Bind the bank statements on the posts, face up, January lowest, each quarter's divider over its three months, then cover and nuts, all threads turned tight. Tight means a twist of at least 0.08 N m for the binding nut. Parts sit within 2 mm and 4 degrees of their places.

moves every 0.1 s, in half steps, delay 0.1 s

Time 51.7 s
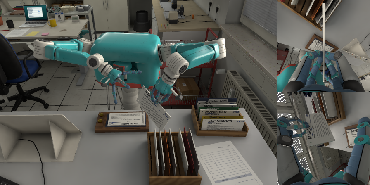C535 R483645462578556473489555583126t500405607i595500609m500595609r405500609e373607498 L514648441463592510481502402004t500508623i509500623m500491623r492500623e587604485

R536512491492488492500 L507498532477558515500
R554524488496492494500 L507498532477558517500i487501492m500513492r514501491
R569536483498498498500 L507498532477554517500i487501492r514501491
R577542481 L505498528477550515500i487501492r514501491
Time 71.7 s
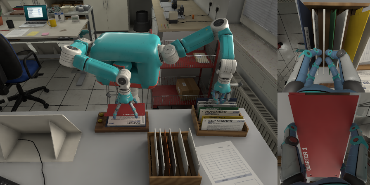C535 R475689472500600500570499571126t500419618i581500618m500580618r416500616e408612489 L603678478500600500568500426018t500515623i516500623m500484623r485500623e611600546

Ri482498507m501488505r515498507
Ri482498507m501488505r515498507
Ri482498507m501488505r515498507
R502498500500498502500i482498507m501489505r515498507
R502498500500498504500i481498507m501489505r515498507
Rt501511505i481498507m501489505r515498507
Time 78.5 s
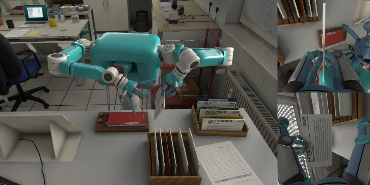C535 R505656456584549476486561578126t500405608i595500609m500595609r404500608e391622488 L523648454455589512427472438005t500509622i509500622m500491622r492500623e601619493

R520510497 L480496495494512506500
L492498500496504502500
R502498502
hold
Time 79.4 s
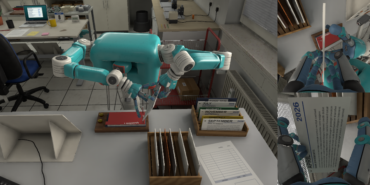C535 R509659455584549477485561577126t500405608i595500609m500595609r405500609e396625487 L517648453452587513422464448005t500509622i509500622m500491622r492500623e598621488

R524510497496500494500t500512509i488500508m500489508r512500508
Rt500509506i488500508m500492505r504500503
Rt500502501i493500504m500493504
Rt500504502i496500502m500492504r509500504
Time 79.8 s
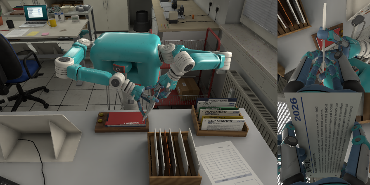C535 R513660454586545476487564575126t500415616i583500617m500585616r415500616e399626487 L517648453452587513422465448005t500509622i509500623m500491622r492500623e598621489

Rt500508504i491500504m500488506r517500508
Rt500512506i487500505m500485506r521500509
Rr519500508
Rr518500508
R502500500
Ri489499505m499487506
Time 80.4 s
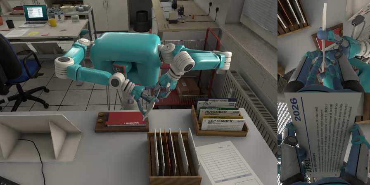C535 R513660454586545476488564575126t500417616i581500618m500581618r417500616e399627487 L517648453452587513422465448005t500509622i509500623m500491622r492500623e598621489

Lt500494496i489500494m500512493r513500492
L500494502t500497499i495500498m500505498r505500498
L502490502t500501500i501500500m500499500r499500500
L502488502t500502500i502500500m500498500r498500500
Ri489499505m499487506r518499508 L502488502t500503499i502500499m500497499r497500499
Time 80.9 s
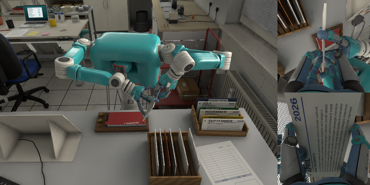C535 R513660454586545476488565575126t500417617i581500618m500581618r417500617e399627487 L517648452452587513422465448006t500509622i510500623m500490623r491500623e598621489

Ri489499505m499487506r518499508 L506484500t500503500i502500499m500498499r496500500
Rt499510505i488499505m499487506r518499508 L512476500500498500500r497500500
R496496504502504504500t499510505i488499505m499486505r518499507 L512476496500490502500
R490494508506510506500i488499505m499486506r517499507 L510484492500480504500i501500500r497500500
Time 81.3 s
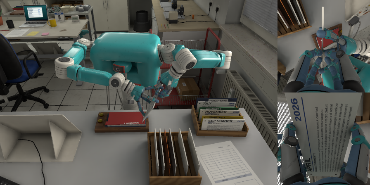C535 R513661453586545476488564576126t500417617i581500618m500582618r418500617e399627487 L518645452452587513422464448014t500512622i514500623m500485623r488500623e598620489

R480494513514518511500i488499506m499486506r517499507 L507490486500466506500t500502500m500499500
R471494517523528517500i488499506m499486506r517499507 L503496482502452506500t500502500i501500500
R459494522529538523500i487499506m499486506r517499507 L501498478502442508500t500502501
R453494526533542527500i487499505m499486506r517499507e500444510 L501498476502438510500i501500500
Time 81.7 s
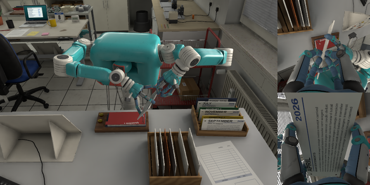C535 R509661456578555470493555584126t500418617i582500617m500582618r418500617e397623488 L520643448447585500439462430016t500514622i514500623m500485623r485500623e601618493

R453494528535544527500i487499505m499486506r517499507 L501496476504436510500e513486525
R453494526535546529500i487499505m499486506r517499507 L501496474506436510500e509482520
R453496526535546529500i487499506m499486506r517498507 L501496474506436512500e502488510
R453500526535544527500i487498506m499486506r517498507 L501498474508438512500
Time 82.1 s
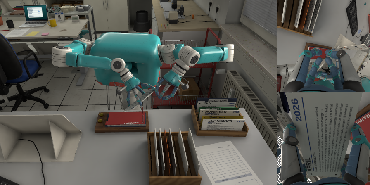C535 R498661461554577466515531594126t500418617i581500617m500582618r418500617e398611490 L520642442446581477482462409017t500515623i515500623m500485623r485500623e603615498

R453516526537544529500i487498506m499486506r517498507 L501498474510436510500
R453530524537544529500i487498506m499486506r517498507 L497498474510436510500
R453550522535544529500i487498506m499486506r517498507 L497498474510436512500
R455564522535544527500i487498506m499486506r517498507 L499496474512438512500
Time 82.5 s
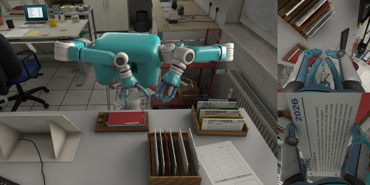C535 R487665467526594477543511590126t500418617i581500617m500582618r418500617e403606491 L520643435456580459529469409017t500515623i515500623m500485623r485500623e602614497

R459572520531538523500i487498506m499486506r517498507 L499496474514438509500
R467570515525530519500i487498506m499486506r517498507 L499496472516438509500
R476560511517522513500i487498506m499486506r517498507 L499496472516438511500
R488546506508512508500i487498506m499486506r517498507 L499496472516438511500e463490463
